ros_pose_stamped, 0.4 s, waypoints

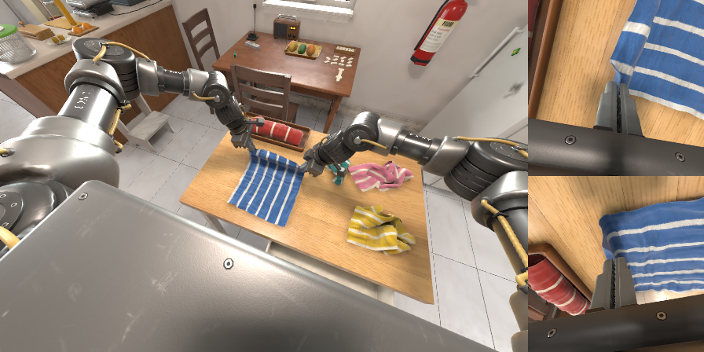R 554 29 945, 19 37 -91, -98 4 -19, 2. L 566 262 952, 20 -25 -95, -98 -11 -17, 2. Base. Camera 115 26 1519, 50 20 -84, 37 -93 0
right_pose: {position: {x: 0.5537, y: 0.0290, z: 0.9453}, orientation: {x: -0.692, y: 0.690, z: 0.064, w: 0.204}}
right_gripper: {position: 0.0019}
left_pose: {position: {x: 0.5656, y: 0.2617, z: 0.9519}, orientation: {x: 0.729, y: -0.665, z: 0.159, w: 0.027}}
left_gripper: {position: 0.0018}
base: {forward: 0.0000, left: 0.0000, turn_left: 0.000}

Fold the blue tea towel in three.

right_pose: {position: {x: 0.5228, y: 0.0292, z: 0.9279}, orientation: {x: -0.688, y: 0.686, z: 0.035, w: 0.233}}
right_gripper: {position: 0.0002}
left_pose: {position: {x: 0.5336, y: 0.2635, z: 0.9328}, orientation: {x: 0.704, y: -0.681, z: 0.201, w: 0.009}}
left_gripper: {position: 0.0000}
base: {forward: 0.0003, left: 0.0000, turn_left: 0.000}
